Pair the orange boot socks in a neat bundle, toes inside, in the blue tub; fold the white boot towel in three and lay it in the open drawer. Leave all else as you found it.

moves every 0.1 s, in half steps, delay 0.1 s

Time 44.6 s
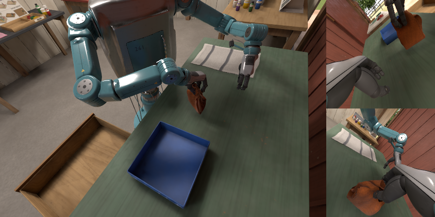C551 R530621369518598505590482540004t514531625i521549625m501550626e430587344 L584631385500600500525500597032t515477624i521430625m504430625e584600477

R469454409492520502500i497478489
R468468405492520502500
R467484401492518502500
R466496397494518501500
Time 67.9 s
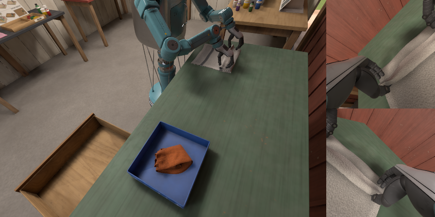C551 R588652454500600500585500448035t515522624i521572625m504570625e503603429 L617652503500600500415500552034t515478624i521428626m504429625e582623585

R505500497 L507500494500498500500
R505500497 L507500494
R506500499
R497500503 L495500505
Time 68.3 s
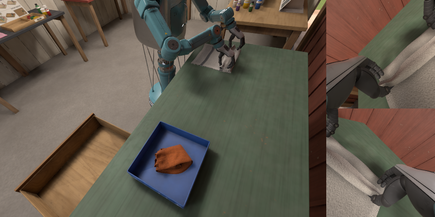C551 R589652453500600500585500448035t515522624i521572625m504572625e504603429 L619652502500600500414500551035t515478624i521428625m504428625e582622584

R484500510 L484502510
R466502521e482502492 L466502521
R451502528e475504492 L451502528
R441502535e471508493 L441502535
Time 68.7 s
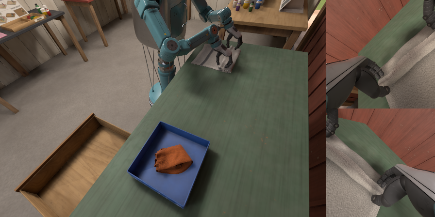C551 R584652457500600500585500448035t515522624i521572625m504572625e502603429 L614652505500600500414500551035t515478624i521428625m504428625e581623586

R435500539 L435502539
R434498541 L434498541
R432494541 L432494541
R430482542 L430482542
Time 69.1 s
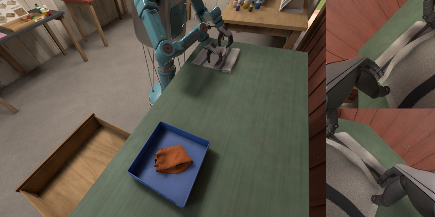C551 R571652465500600500585500448035t515522624i521572625m504572625e496606428 L600652514500600500414500551035t515478624i521428625m504428625e575627595

R429472544e481506498 L426472543e480504530
R424470543e486506501 L425470545
R426478541e484510504 L425476545
R442486531 L437486536
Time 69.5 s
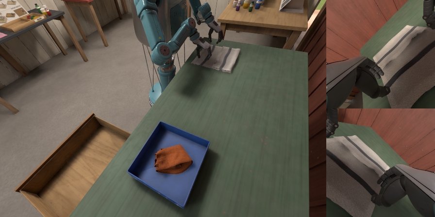C551 R555647474501600500585499448035t515522624i521572625m504572625e491608428 L584646523500600499414501551035t515478624i521428625m504428625e570628602

R460494520 L457494525
R480500511 L478500512
hold
hold
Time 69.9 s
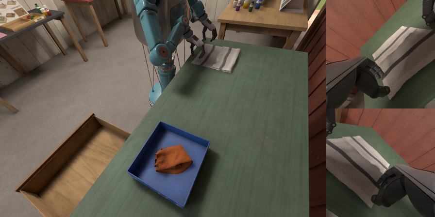C551 R547645478500600500585500448035t515522624i521572625m504572625e489610429 L576645527500600500414500551035t515478624i521428625m504428625e565629605

R500500500 L502500500
hold
hold
R500514500500500498500i500499500 L502514500500502498500i500501500m500501500
R500540498497500495500 L504540499497502495500
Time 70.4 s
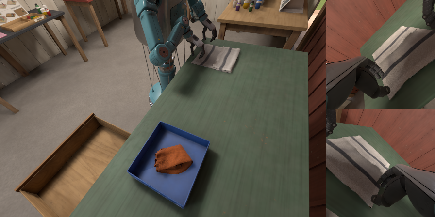C551 R547645478500600500585500448035t515522624i521572625m504572625e489610429 L576645527500600500414500551035t515478624i521428625m504428625e565629605

R500552498496500493500 L504552501496502493500
R500546498496500493500 L502548501496502493500
R500530498497500495500 L500532500
R500516498 L500518500
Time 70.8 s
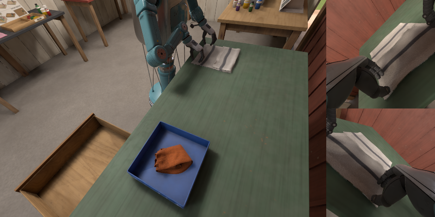C551 R548654478504600497585495448035t515522624i521571625m504572625e484612430 L577654527504600498415505553034t515478624i521429625m504429625e563628611

hold
L500508502500500500500
hold
Rt500500501
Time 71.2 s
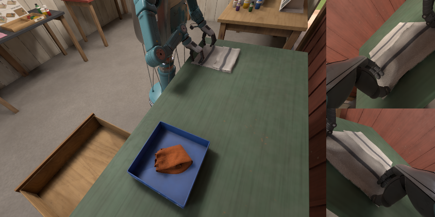C551 R547655478505600497585494448034t515522624i521571625m504572625e484612430 L577655527505600497415506553034t515478624i521429625m504429625e562628612

R501504498t500504500i500495500m500496500 L502506500t501496500i500504500m500505500
L504506499
R503506497t500505500i500495500m500496500 L506506499i500504500m500505500
R505506497i500495500m500495500 L506506499t500496500i500504500m500505500
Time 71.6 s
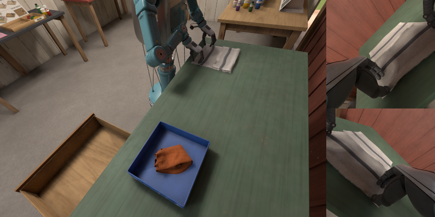C551 R548655477505600497585494448029t515524624i521567625m504568625e484612430 L577655527505600497415506553029t515477624i521432625m504433625e563628612

R505504497t500504500i500495500 L506506499t500496500i500504500m500505500
R505506497t500505500i500495500m500495500 L505506497t500496500i500504500m500505500
R507506494t500505500i500494500m500495500 L505506497t500496500i500505500m500505500
R507504494t500505500i500494500m500495500 L506506499t500495500i500505500m500505500
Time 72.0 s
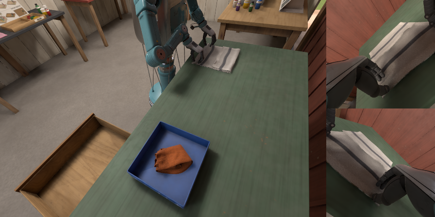C551 R548655477505600497585494448022t515526625i521562626m504564625e484612430 L578655527505600497415506553022t515474624i521436625m504438625e563628612

Rt500506500i500494500m500495500 L506506499i500505500m500505500
R505504497t500506500i500494500m500495500 L506506499t500495500i500505500m500505500
R505506497t500506500i500494500m500495500 L505504497t500495500i500505500m500505500
R505506495t500506500i500493499m500495500 L505506497t500495500i500505500m500506500
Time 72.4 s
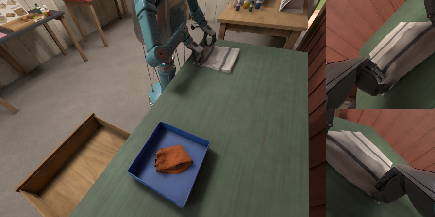C551 R549655477505600497585494448010t515531625i521555626m504558625e484612430 L579655526505600497415506553013t515471624i521442626m504443626e563628611

R505506495t500506500i500493499m500495500 L505506497t500494500i500506500m500506500
R505506495t500507500m500495500 L506506499t500494500i500506500m500506500
R505506495t500503499m500495500 L506506499t500494500i500506500m500506500
R505506495m500494500 L506506499t500496499i500505498m500503499
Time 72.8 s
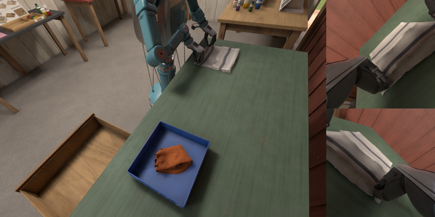C551 R550655476505600497585494448003t515533626i521550626m504552626e484612430 L580655526505600497415506553004t515467625i521448626m504449626e564628611

R507498494t500509498i499496499m500499499 L507500496t501489497i500506498m500504498
R510486491t501516496i499493498m500498498 L511488495t502483495i499510497m501505497
R514478490t502522494i499490496m501497497 L515478492t502479493i499513495m501507496
R514474490t502523492i498487494 L514474490m501506497
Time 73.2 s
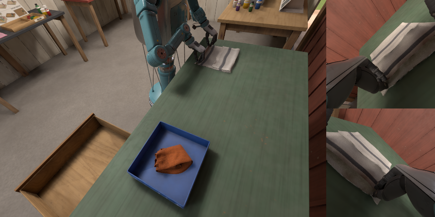C551 R552653475505600497585494448002t515534626i521550626m504551625e485611429 L582653525505600497415506553001t515467625i521450626m504451625e565628610

R513480493 L511480493t502479493m500506497
L505490497m500506497
Ri501487495
Lm501506497
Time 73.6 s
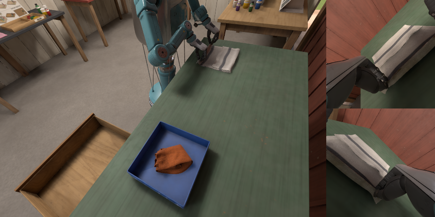C551 R554650474505600497585494448001t513535625i517551626m505550625e487610429 L583650523505600497415506553000t515467625i523452625m503452625e566628607

hold
hold
hold
R507476496503500505500 L507476496503500505500
R516452490507500513500 L518452489507500511500
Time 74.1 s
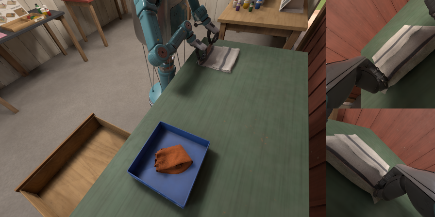C551 R554650474505600497585494448001t515535625i522550626m505550625e487610429 L583650523505600497415506553000t515467625i523452625m504452625e566628607

R534442477510500516500 L536442479510500516500
R548446470511500518500 L548446470513500518500
R561458462511500520500e549462488 L561456462513500518500
R568472459513500519500e548464492 L568470459511500518500
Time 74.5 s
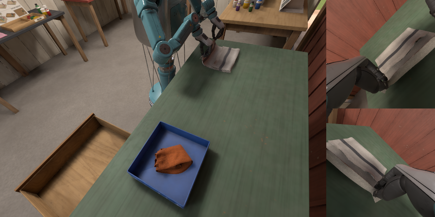C551 R560639470495600503585506448001t515534626i522550626m505550625e494605426 L590639520495600504415494552000t515467625i523452625m504452625e574627593

R573486455513500518500 L572486458511500520500
R573500453511500518500 L571500456511500520500t502478493
R571516456511500518500 L571516456511500518500
R568530459511500518500 L568532459510500516500e531466457
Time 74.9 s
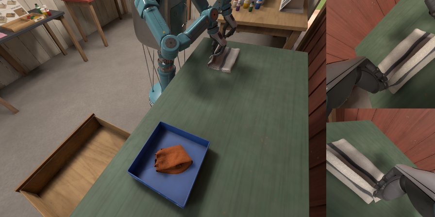C551 R574636461480597512583523449001t515534626i522550626m505550625e504598426 L604636511480597512417477551000t515467625i523453625m504453625e583621578

R559548463511500518500 L559548465510500516500e534462469
R548560470510500516500 L551558471510500516500e529466474
R530558480507500513500 L533556482509500512500e520476483
R514546488504500509500t502522493i498488495 L518548489506500509500e515484492
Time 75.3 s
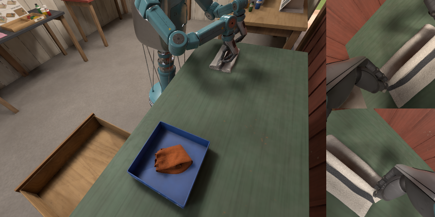C551 R587644453467592521579539452001t515534626i522550625m505550625e514597431 L616644503467592520422461549000t515467626i523453625m504453625e590613570

R505528495503500505500t501515495i499495498m499501499 L509528496t501485495i498503498m500500499e508490498
R505512497t501502498i499508500m499510500 L508510498t501497498i498490501m500488500
R507502496t500494499i499515501m500513500 L506502499t500505499i499483502m500483501
R507500496498500499500t500491499i499518499m500515501 L505502497t501507499i500481501m500485500
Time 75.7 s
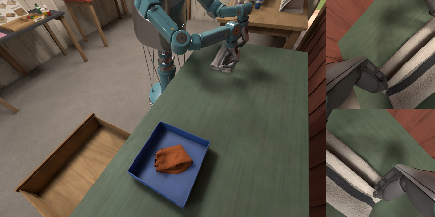C551 R589650452463590524576544453002t515534625i522551626m504553624e517598434 L619650502463590523423457547002t515467625i522451625m504450625e592610569

R507500494497500495500t500490500i500515499m500511501 L507500494497500495500t500509500i499483499m500488500
R509500494493500489500t500495500i500507500m500506501 L509500494493500489500t500504500i499493499m500494500
R514502490489500482500t500499500i500501500m500502500 L517502492489500482500i499499499m500497500
R523502486486500475500 L523502486484500477500
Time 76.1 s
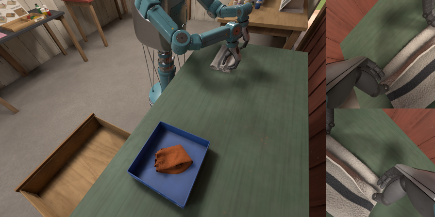C551 R591651450466592521578540452027t515526624i521568625m504568625e517598434 L620650501467592521422461548027t515474624i521431625m504433625e592611569

R529500483483500471500 L529500483483500473500
R531496482483500473500t500498500i500502500m500502500 L530498480483500473500t500503500i500498500m500497500
R522484490487500481500t500492500i500508500m500508500 L518484481486500479500t500508500i500492500m500492500
R510472500493500489500 L502472485493500487500
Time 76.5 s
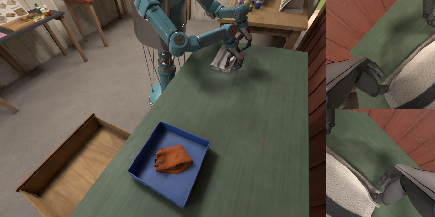C551 R597651447484598510584519448027t515526624i521568625m504568625e514600433 L627651497484598510417481552027t515474624i521432625m504432625e591613572

R499470511 L487472491500500498500
R493478514502500501500 L478478493501500504500
R495488512503500503500 L484486496
R497496505
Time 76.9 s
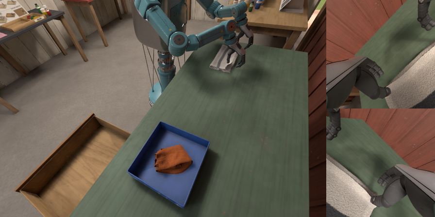C551 R598645448489599507584514448042t515519624i521575625m504576625e514599432 L625645494488599507416486552042t515481624i521425625m504425625e591613571

L500500500
hold
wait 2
R497514503 L495514503502498500500
R490540509500498502500 L485542508502496501500
